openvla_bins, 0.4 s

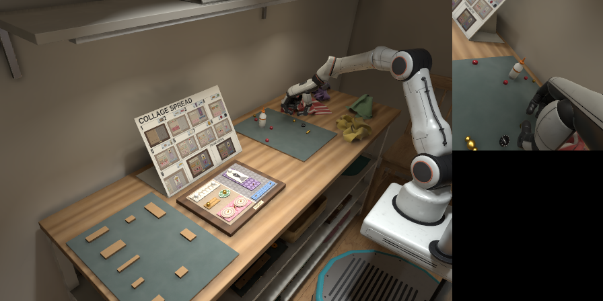R 340 -174 1649, -3 84 54, -95 -19 25, 5, tips 24 48 155, 25 86 157, 9 62 105, -14 57 94, -30 56 84. Base. Camera 790, 3 -84 -54

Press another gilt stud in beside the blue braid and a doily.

132 126 135 127 127 128 9 128 128 128 128 128 128 128 128 128 128 128 128 128 128 128 128 128 128
